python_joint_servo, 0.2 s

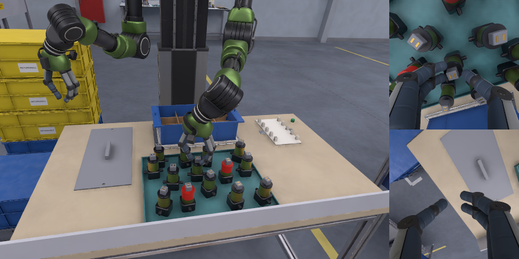R joints 31 -3 119 -42 -107 -111, 343 -461 222, 0 0 -100, 45 89 0, 21, tips 0 -20 146, 12 18 146, -12 18 146. L joints -24 30 54 37 -89 81, 555 -54 92, 1 4 -100, -51 -86 -4, 25, tips 0 22 145, 12 -20 147, -12 -20 147. Torso joints 844. Base. Camera 1145 -202 561, -83 19 -52, 19 98 5
right.servo_j([0.542, -0.054, 2.081, -0.734, -1.869, -1.933])
right.gripper.move(0.021)
right.move_thumb(0.000, -0.020, 0.146)
right.move_index(0.012, 0.018, 0.146)
right.move_middle(-0.012, 0.018, 0.146)
left.servo_j([-0.413, 0.515, 0.935, 0.651, -1.554, 1.411])
left.gripper.move(0.025)
left.move_thumb(0.000, 0.022, 0.145)
left.move_index(0.012, -0.020, 0.147)
left.move_middle(-0.012, -0.020, 0.147)
torso.move(0.844)
base.move(0.000, 0.000, 0.000)

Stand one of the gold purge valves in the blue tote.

right.gripper.move(0.022)
right.move_thumb(0.000, -0.020, 0.145)
right.move_index(0.012, 0.018, 0.147)
right.move_middle(-0.012, 0.018, 0.147)
left.servo_j([-0.413, 0.515, 0.934, 0.651, -1.553, 1.409])
left.gripper.move(0.023)
left.move_thumb(0.000, 0.020, 0.145)
left.move_index(0.012, -0.018, 0.147)
left.move_middle(-0.012, -0.018, 0.147)
